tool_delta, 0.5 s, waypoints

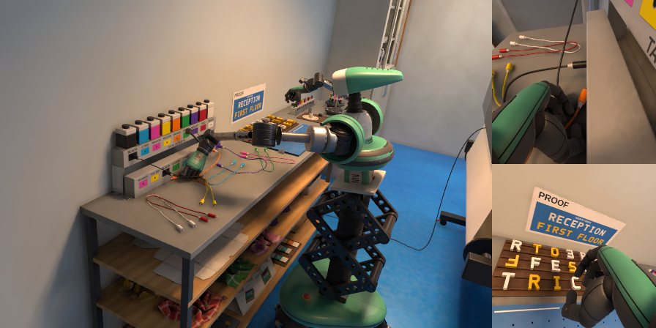R 296 529 2162, -26 96 2, -58 -17 79, 12, tips 17 28 107, 17 66 108, 6 43 75, -10 41 66, -22 39 60. L -213 758 1584, -45 89 5, 11 0 99, 9, tips 18 -30 106, 18 -64 108, 6 -43 74, -10 -40 66, -22 -39 59. Base. Camera 756, 4 39 92, 100 -9 0

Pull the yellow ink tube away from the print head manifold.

R501501500500500499500t500500500i500501500m500500499r500499500l500500500 L499499501500500502494t500496500i500504500m500500500r500499500l500500500 B500501500
